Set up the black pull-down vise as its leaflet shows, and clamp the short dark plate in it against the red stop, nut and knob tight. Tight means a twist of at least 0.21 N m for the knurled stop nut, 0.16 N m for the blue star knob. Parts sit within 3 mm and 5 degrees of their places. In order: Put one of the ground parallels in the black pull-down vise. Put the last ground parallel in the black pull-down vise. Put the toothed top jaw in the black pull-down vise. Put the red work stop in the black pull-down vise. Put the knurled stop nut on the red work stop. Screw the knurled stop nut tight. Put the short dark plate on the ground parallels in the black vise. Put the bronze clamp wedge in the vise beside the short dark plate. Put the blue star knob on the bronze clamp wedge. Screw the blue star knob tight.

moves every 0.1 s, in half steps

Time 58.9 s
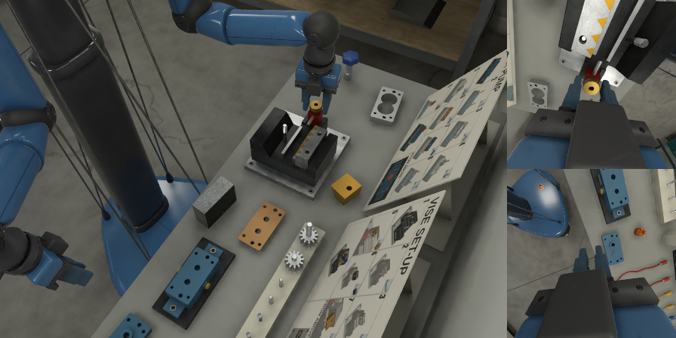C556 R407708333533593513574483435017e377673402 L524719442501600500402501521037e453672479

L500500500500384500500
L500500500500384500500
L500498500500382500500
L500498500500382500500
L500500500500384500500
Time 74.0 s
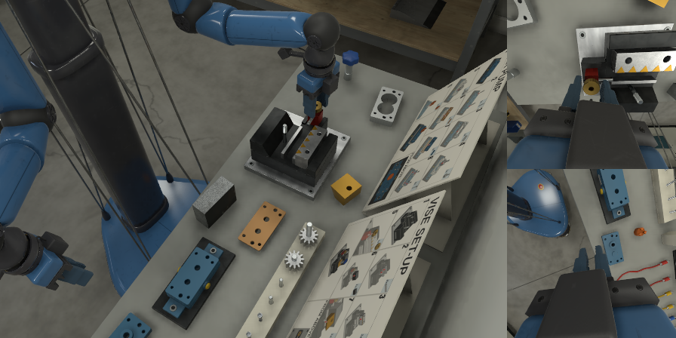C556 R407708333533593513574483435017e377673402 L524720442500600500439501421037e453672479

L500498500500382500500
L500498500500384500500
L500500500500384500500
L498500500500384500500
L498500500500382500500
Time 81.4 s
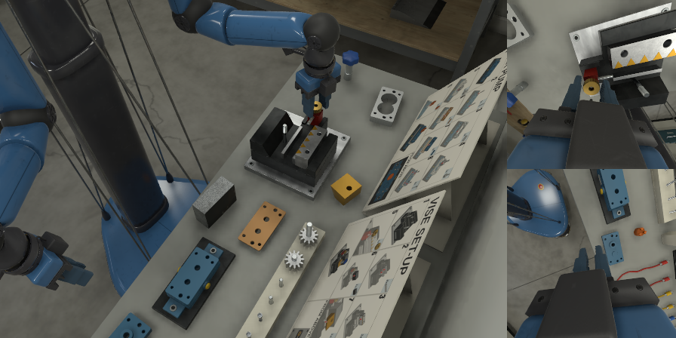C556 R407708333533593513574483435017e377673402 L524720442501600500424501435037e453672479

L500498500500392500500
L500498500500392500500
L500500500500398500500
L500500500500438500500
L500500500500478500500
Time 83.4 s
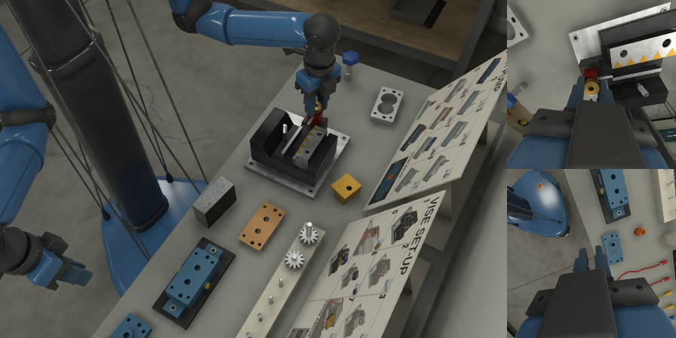C556 R407708333533593513574483435017e377673402 L523720442500600500412500452027e453672478

L500500502500602500500
L500500502500602500500
L500500500500602500500
L500500500500602500500
L500500502500602500500
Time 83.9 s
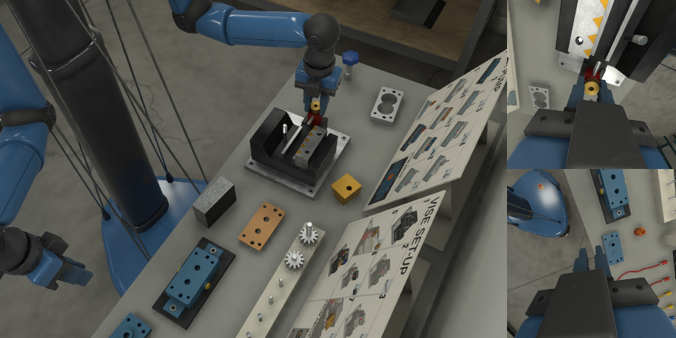C556 R407708333533593513574483435017e377673402 L523720442500600500411500546027e453672479

L500500502500596500500
L500500500500560500500
L500500500500522500500
hold
hold
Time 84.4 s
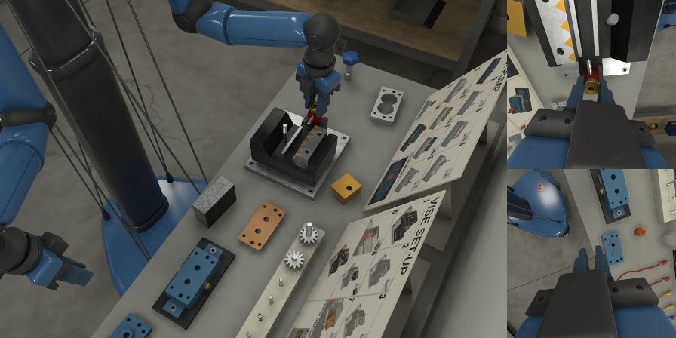C556 R407708333533593513574483435017e377673402 L523720442500600500432500574028e453672479

L500500500500518500500
L500500500500530500500
L500500500500522500500
hold
hold
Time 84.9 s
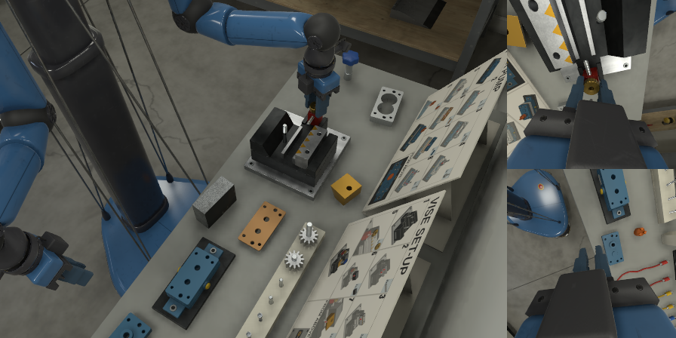C556 R407708333533593513574483435017e377673402 L524720442500600500443500582029e453672479

L500500500500518500500
L500500500500530500500
L500498500500522500500
hold
hold
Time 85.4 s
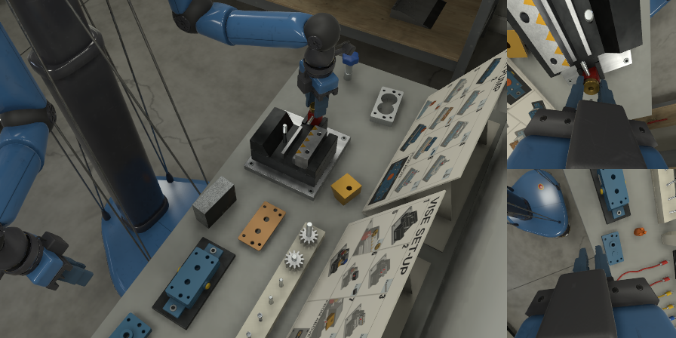C556 R407708333533593513574483435017e377673402 L523720442500600500456500590029e453672478

hold
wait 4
L500498500500516500500
L500498500500530500500
L500498500500522500500
hold
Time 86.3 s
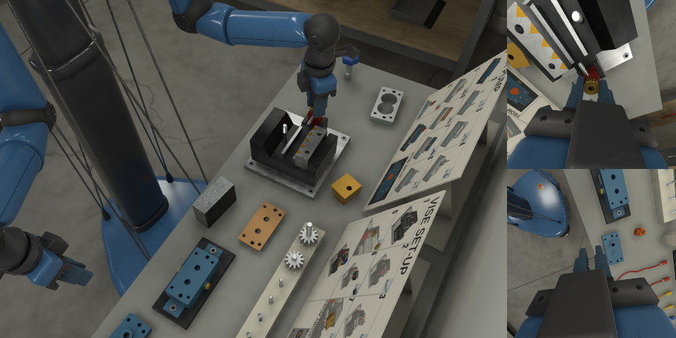C556 R407708333533593513574483435017e377673402 L524720442500600500469500595029e453672478

hold
L500498500500516500500
L500498500500528500500
L500498500500520500500
hold
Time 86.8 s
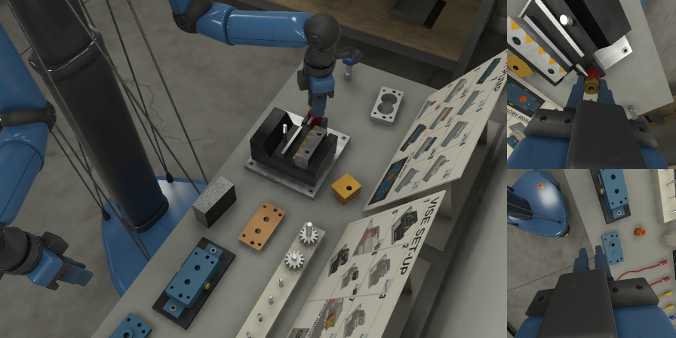C556 R407708333533593513574483435017e377673402 L524720442500600500482500598028e454672478

hold
L498498500498516500500
L498498500498528500500
L500498500500520500500
hold
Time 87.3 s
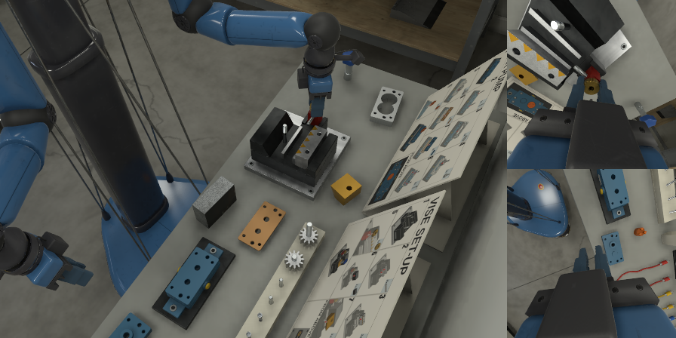C556 R407708333533593513574483435017e377673402 L523720442500600500495500600028e453672479

hold
L500498500500502500515
L500498500500502500509
hold
hold
L500500502500494500500
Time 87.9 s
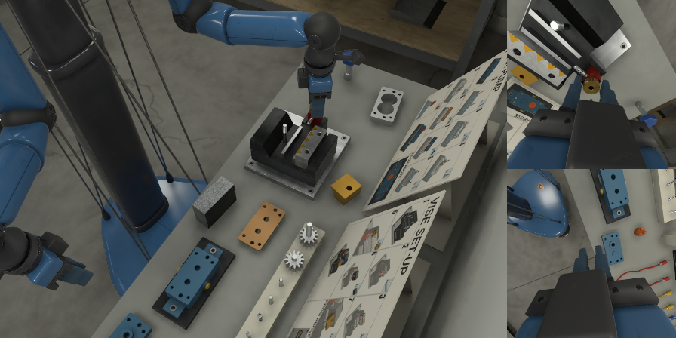C556 R407708333533593513574483435017e377672402 L524720442500600500495500600037e453672478

L500500502500458500500
L498500500500418500500
L498500500500400500500
L500500500500398500500
L500500500500398500500
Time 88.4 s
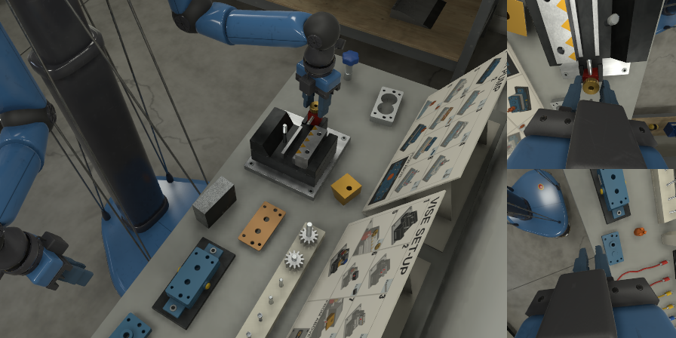C556 R407708333533593513574483435017e377673402 L523720442500600499425500566037e453672479

L500500500500398500500
L500500500500398500500
L500500500500398500500
L500500500500398500500
L500498500500396500500
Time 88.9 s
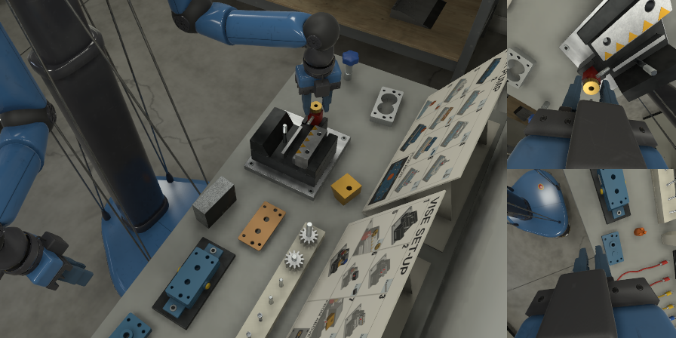C556 R407708333533593513574483435017e377673402 L524720442501600500401501484037e453672479

L500498500500396500500
L500500500500406500500
L500500500500442500500
L500500500500480500500
hold
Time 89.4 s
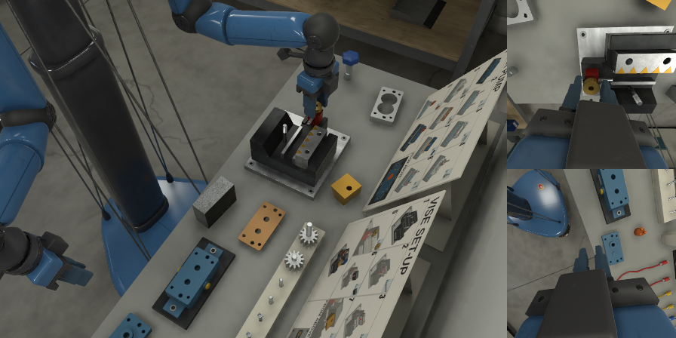C556 R407708333533593513574483435017e377673402 L523720442501600500432501427037e453672479

hold
L500498500500500500463
hold
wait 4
L500500502500504500500
L500500502500516500500
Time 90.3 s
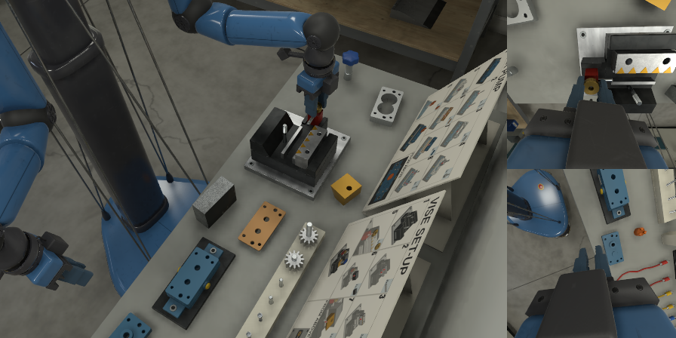C556 R407708333533593513574483435017e377673402 L523720442501600500432500427028e453672479

L500500502500528500500
L500500500500522500500
L500500500500510500500
hold
hold
L500500502500502500515
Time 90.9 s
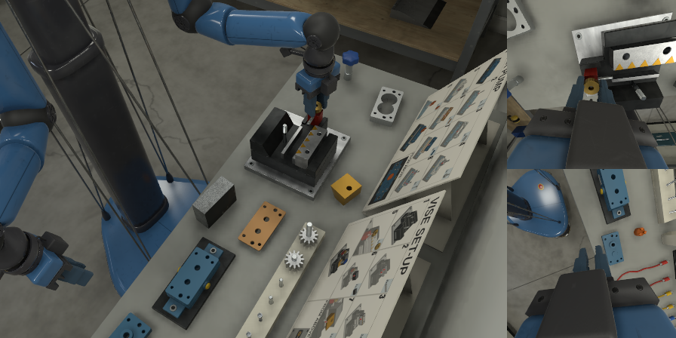C556 R407708333533593513574483435017e377673402 L523720442500600500423500436029e453672479

L500500502500502500508
hold
hold
L500500500
hold
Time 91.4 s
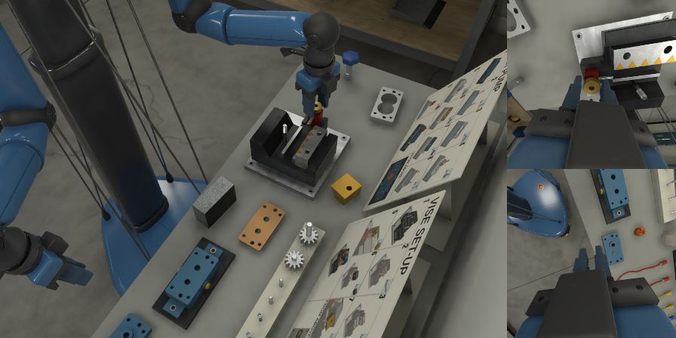C556 R407708334533593513574483435017e377673402 L523720442500600500422500437037e453672479

hold
hold
hold
R498498500497500510500 L500482500
R498500502492500523500 L498462498500502500500
R507502512487500535500 L485446489500512502500
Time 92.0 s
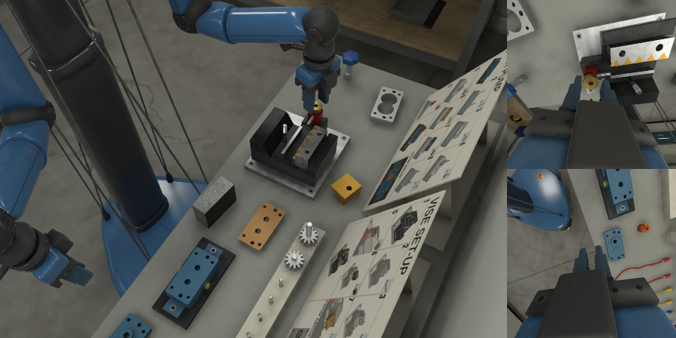C556 R407708334522597509576489435017e377672403 L523714442500600500421500438037e454672478

R520502525483500541540 L468442476500524502521
R541506543486500533540 L445460456500542500500
R561512560491500521540 L425484441500558500500
R573516571497500508536 L413502430500568502500
R580516576500500502500 L408512427500572502500
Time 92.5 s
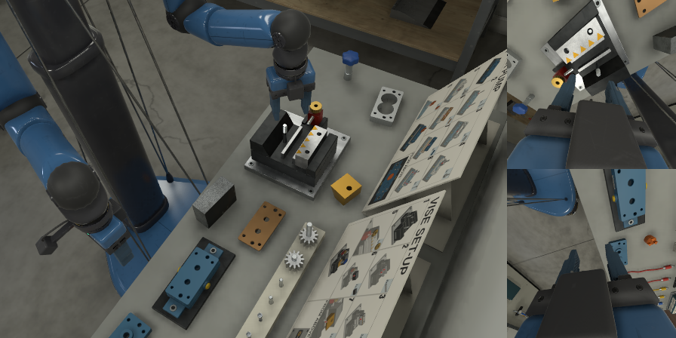C556 R422711349499600500577501436056e371672406 L505708427500600500401500483058e450672479

R584518580 L406516425500574502500
R586518580 L406518425498572502500
R586520578504500496500 L408520427496572502500
R586520578509502491500 L411522428492570505500
R576522573521502482500 L419530434477560514500
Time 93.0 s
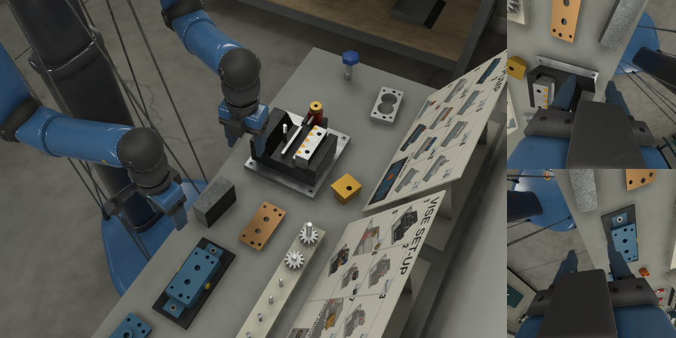C556 R445716370502600503576500435058e372672402 L480713407497600496412499548058e448672479

R563524560532500472500 L432536445466546523500
R543524543538500467500 L453538461460530527500
R524520526538500469500 L474534476462514527500
R513514513526500478500 L487526489473506520500
R506510504513500489500 L496516496485502511500
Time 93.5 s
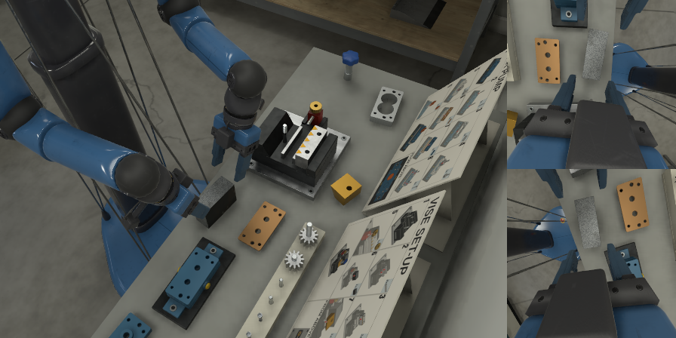C556 R453721378524593529577501436058e371672403 L471721399475593471424500565058e445673484

L500508500
R500502500502500498500
hold
L500500500
hold
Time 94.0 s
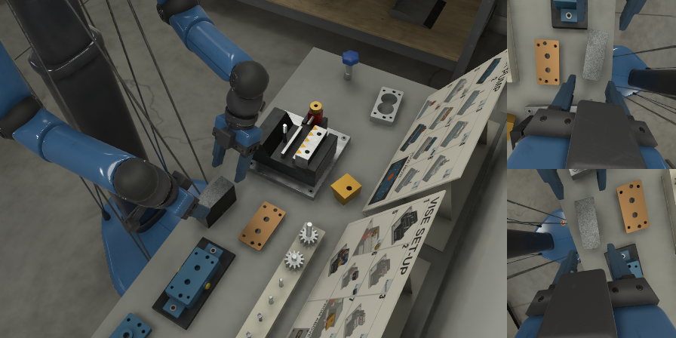C556 R453722378526591532577500436058e371672403 L471722399474591469424500565058e444673485

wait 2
L500502498
hold
L500500500
R500498500
hold
R502502504 L498502498
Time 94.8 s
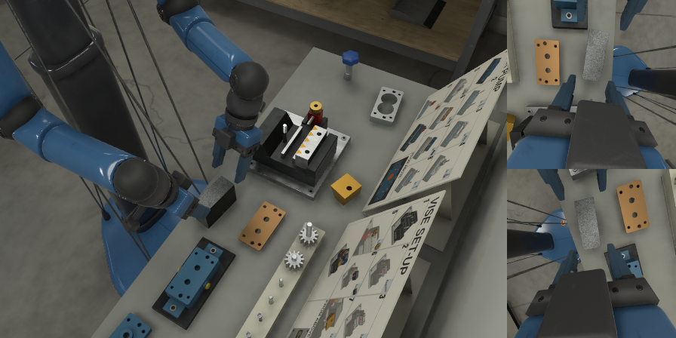C556 R453722378526591532577500436058e371672403 L471722399474591469424500565058e444673485

R507506510 L491504493
R511514515 L487512487
R515526519 L483524481
R515534517500502498500 L485534483
R511538511 L489538489
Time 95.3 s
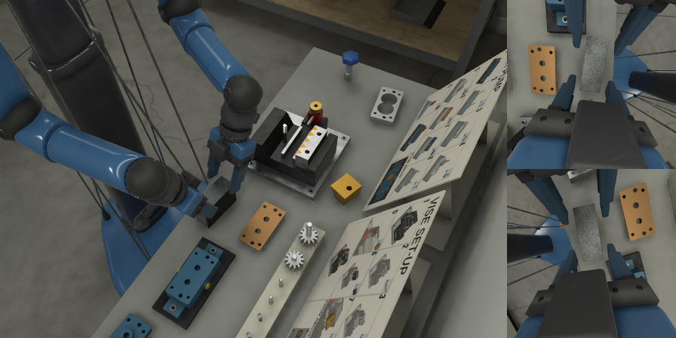C556 R457728382526591531576500435058e371672403 L468728395474591469424500565058e445673484

R505534508 L496532494
R502522504 L498522498
R500510500 L500512500
hold
R500500500
R500500500500500500460 L500498500500500500460
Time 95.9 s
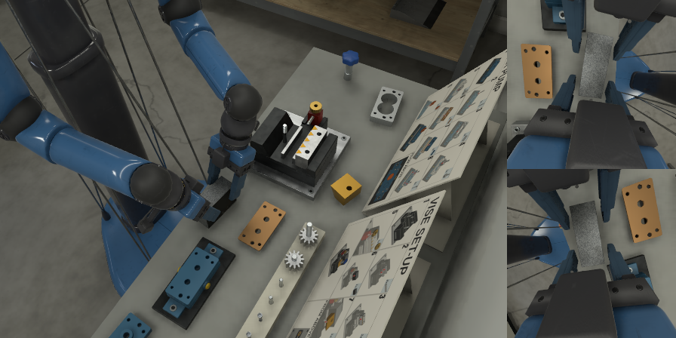C556 R457733383527591531576500435058e371672402 L467733395474591469424500565058e445673483

R500500500500500500460 L500498500500500500460
R500500500500500500460 L500500500500500500460
L500500500500500500460
R500498500500500500460 L500500500500500500460
R500498500500500500490
R500498500500500500490 L500498500
R500494500500500500490 L500496500
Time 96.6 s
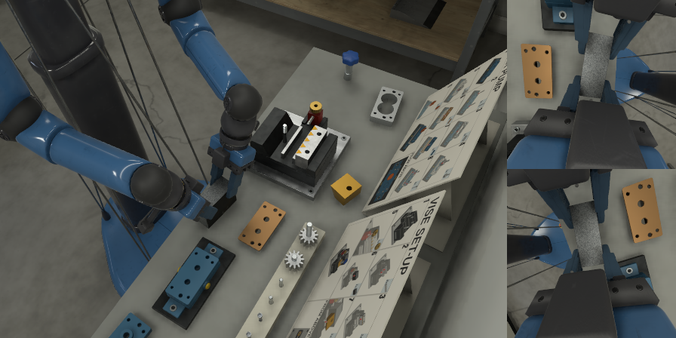C556 R457733383527591531576500435040e371672402 L467733395474591469424500565040e445673483

R500490500 L500490500
R500478500 L498478500
R500464500 L498464500
R500456502 L498458502
R498452500 L498452502
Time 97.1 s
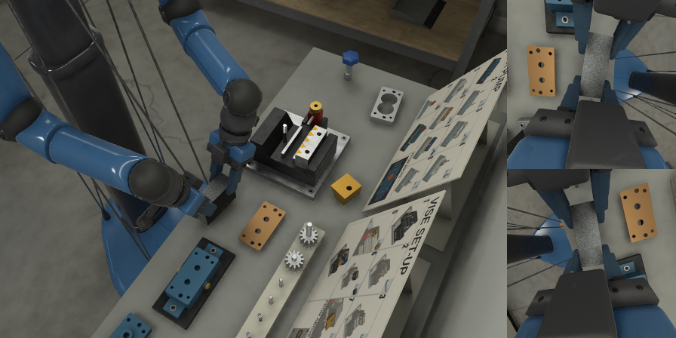C556 R457728383526591532576500435040e371672402 L467728395474591469424500565040e445673484

R498460500 L498460502
R500474500 L500474502
R500486500 L500486502
hold
hold
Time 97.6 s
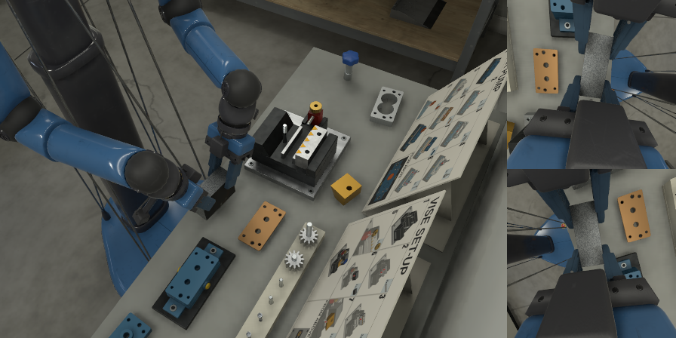C556 R457723383526591531576500435040e371672402 L467723395474591469424500565040e445673484

R498492500
hold
hold
R498486500 L498486502
R500480500 L500480502
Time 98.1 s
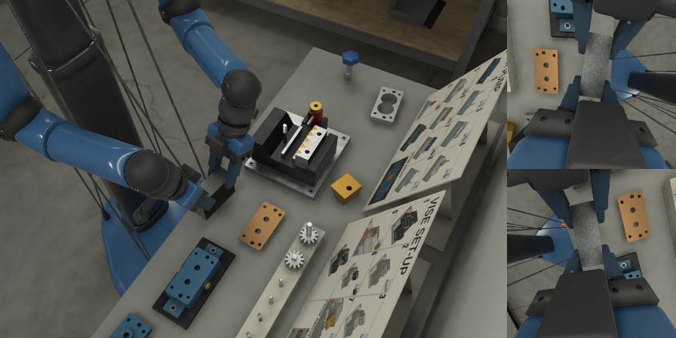C556 R457723383526591531576500435040e371672402 L467723395474591469424500564040e445673484

R502470500 L502472502
R506462502 L506462504
R514454501 L514454503500498500500
R522450500500498498500 L522450504
R536448501 L534448503
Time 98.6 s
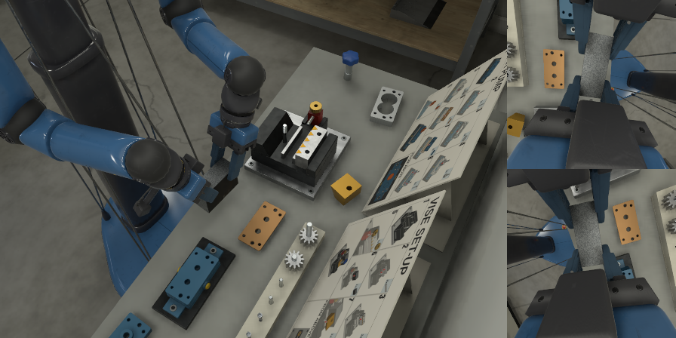C556 R461714383526591532577500436040e375673400 L470713395474592469423500564040e446673481

R546450503500498500500 L546450505500496502500
R558456504500496500500 L557458508
R567466507500496498500 L565466511498494500500
R573474515500494498500 L570474519500494500500
R574480523500494498500 L572480527500494500500
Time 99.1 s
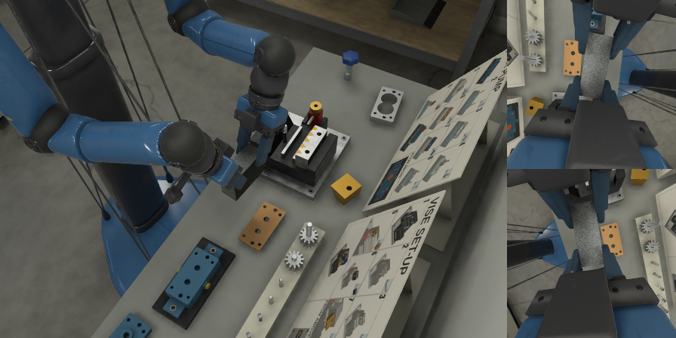C556 R476705384524591533579501439040e391671394 L485705396475591468421500561040e452672475

R571486533500494498500 L569486537500494500500
R565490543500494498500 L564490547500494500500
R560490554500494498500 L558490558500494500500
R553490562500494498500 L551490566500494500500
R545492567500494498500 L543492571500494500500
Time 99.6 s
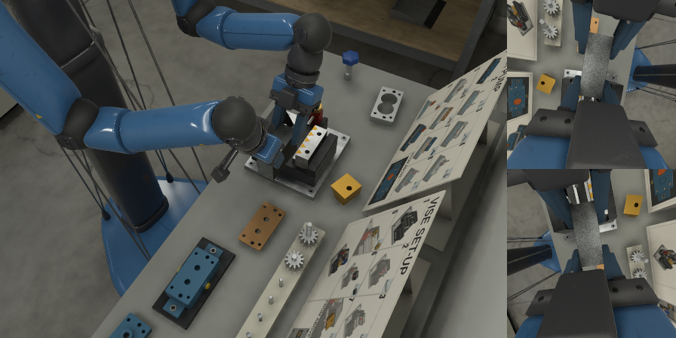C556 R496704397522591534583501444040e406668393 L505704410477591467417500556040e456672475

R537494565500494498500 L535496570500494500500
R530496560 L529496562500494500500
R524496550500496498500 L522498555
R517498539 L515498543500496500500
R510498529500498498500 L510498531
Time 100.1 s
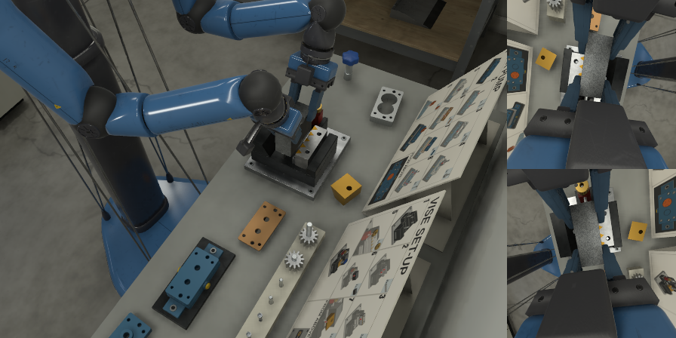C556 R505705412521591535585500447040e414665397 L513705425478591465415500553040e455672478

R505498518 L505498520
R501496508 L501498510
R498494502 L498496504
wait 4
R496490500
R494488500
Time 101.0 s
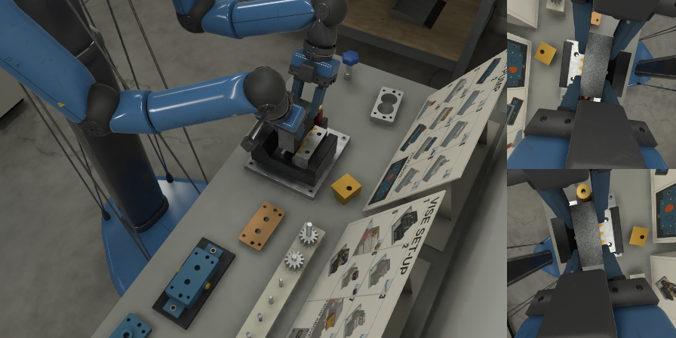C556 R507706415521591535585500448040e415664398 L515706428479591465415500552040e455672479

hold
hold
R494496500 L498498502502498500500
R496502500 L498506502
R496510500502498498500 L498514502
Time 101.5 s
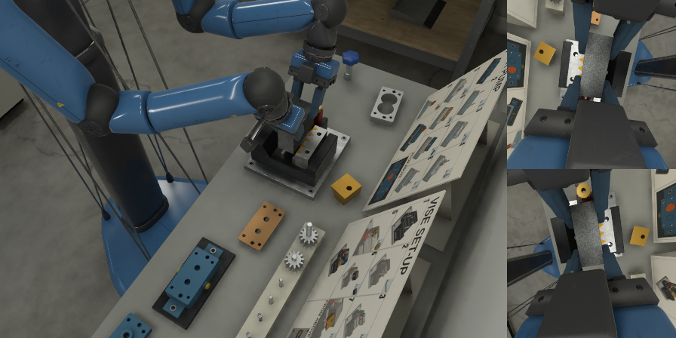C556 R507707415521591535585500448040e415665398 L514707428478591465415500552040e455672479

R498516500 L500518504
R500514502 L502518504
R500508504 L504512506
R502502504 L504504506
R502498504 L504500506
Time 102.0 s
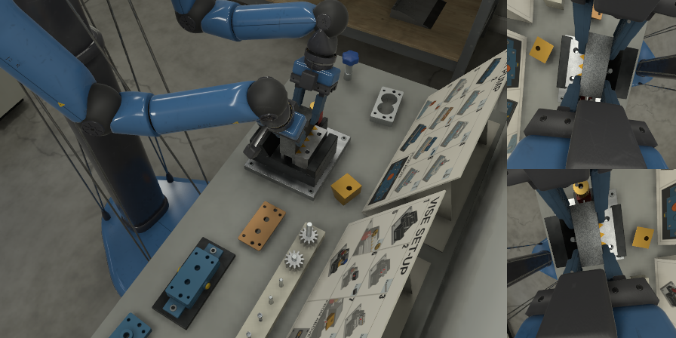C556 R508713416521591535585500448040e415664398 L515712429478591465415500552040e455672479

L502498504
R500500504500500498514 L502504504502498498515
R500500504500500498512 L502504504502498498512
hold
hold
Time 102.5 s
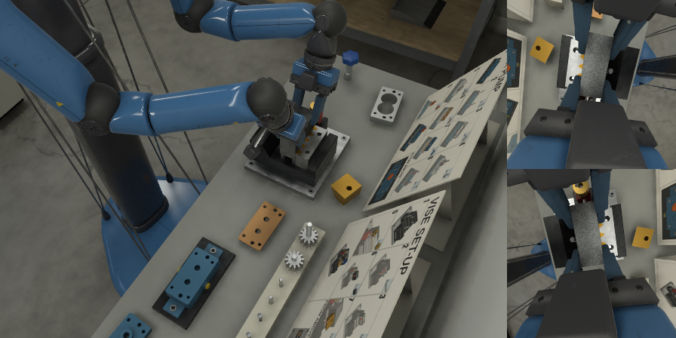C556 R508713416522591535586500448044e416664398 L515713429479591465414500552040e455672479

hold
hold
hold
L496498500500500500500
L498498500
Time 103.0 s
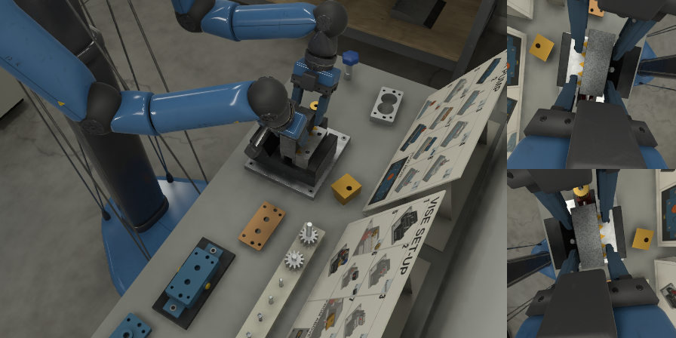C556 R508713416522591535586500448052e415664398 L516714429479592465414500551052e455672479

hold
hold
hold
hold
R500500500
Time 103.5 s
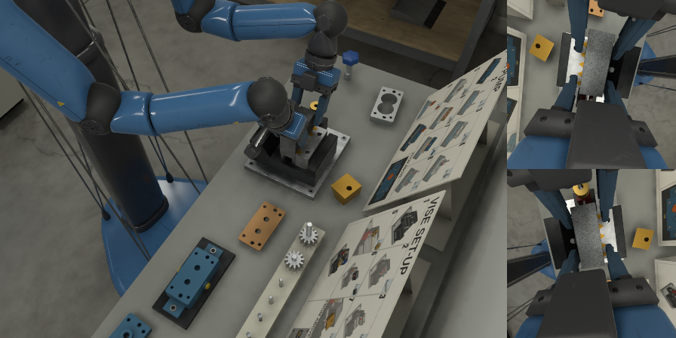C556 R508713416522591535586500448052e415664398 L516714429479592465414500551052e455672479

R502502498
hold
hold
hold
R498492498 L500492502
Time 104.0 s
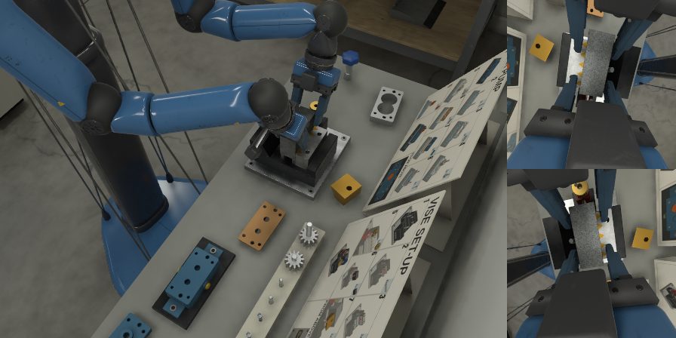C556 R508713416522591535586500448052e416664398 L516713429479592465414500551052e455672479

R496482494 L503482508
R489472485 L509472515
R486466479 L514466521
R486470479 L514470521
R489480483 L509480515
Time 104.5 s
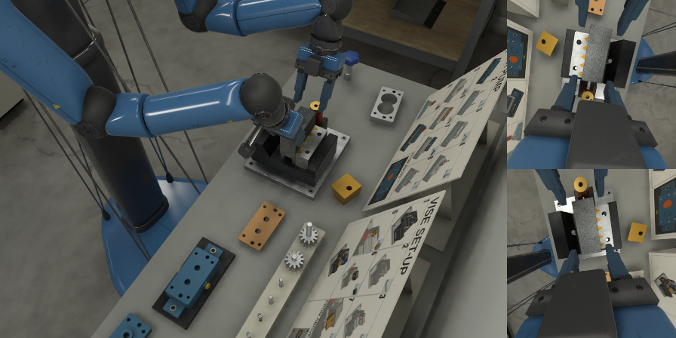C556 R505706411522591535585499448052e414665397 L519706434479592465414500551052e457672479

L505490508
R500498498
hold
hold
R498498496490500507500 L500492502505498490500
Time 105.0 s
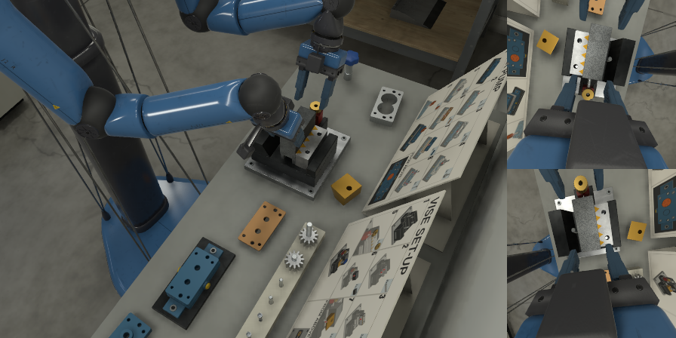C556 R505706411521592534586500448052e414665396 L519705435480592466414501551052e458672479

R491498491477500514500 L502486504512496477500
R479498482463498521500 L508480501526490474500
R464496469456500525500 L513476491538482477522
R444494450464500523500 L524482470537468485500
R425494433475500516500 L532494449525452492500
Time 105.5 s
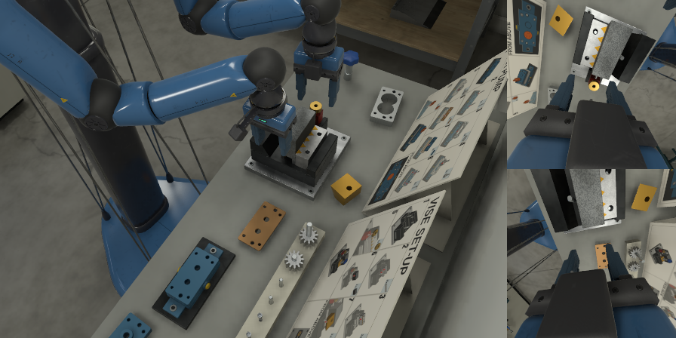C556 R495704402503600504586500449052e417664399 L524701431502600491406505534069e457672476

R412498424 L537510431514438499500
R406498423 L538522419506430504500
R411502428 L538528417502426506500
R425506441 L536534419500428506500
R449510462498500502500 L537546425500434504500
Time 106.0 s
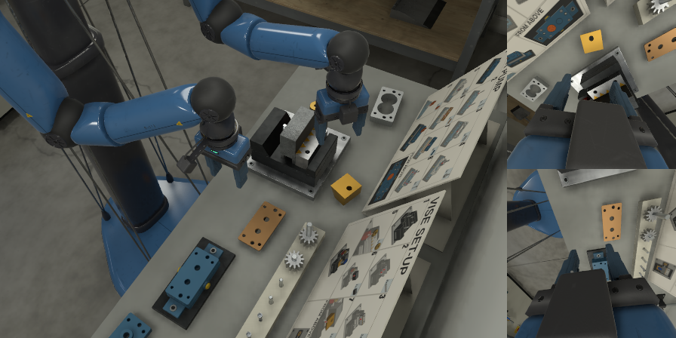C556 R472705383501600501586500448052e398670396 L534708409501600499405501469074e472666461

R474510480 L533558431500440504500
R491506493 L528570446500452502500
L519578462498466500500
L511574479498478500500
L505560490498488500500
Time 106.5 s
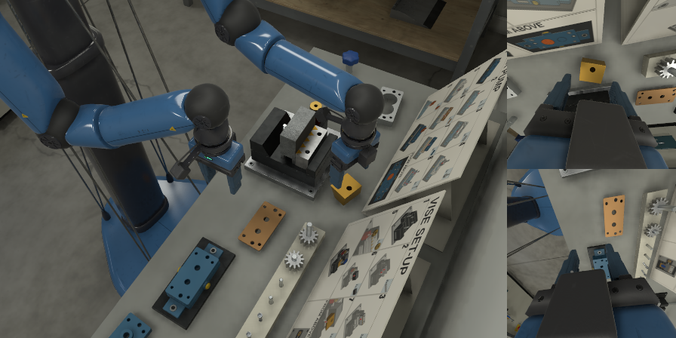C556 R471706382500600500586500449052e395671396 L540728398500600500421500438074e480660451

L502538496
L498522500
hold
hold
hold
